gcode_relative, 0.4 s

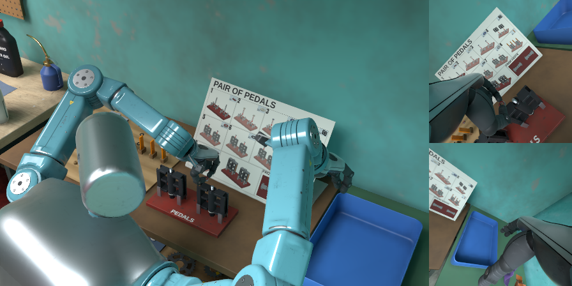R 422 -340 361, 0 0 -100, 97 -26 0, 96, tips 15 -12 123, 21 106 124, 4 106 125. L 495 35 137, 0 0 -100, -100 -4 0, 4, tips 17 -33 107, 18 -59 108, 6 -45 64. Base. Camera -293 -671 1067, 61 52 -60, 66 -75 1

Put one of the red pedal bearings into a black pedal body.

T2 G91 G1 X1.6 Y-17.1 Z-3.7 A-0.8 B1.7 C0.0 S0.0
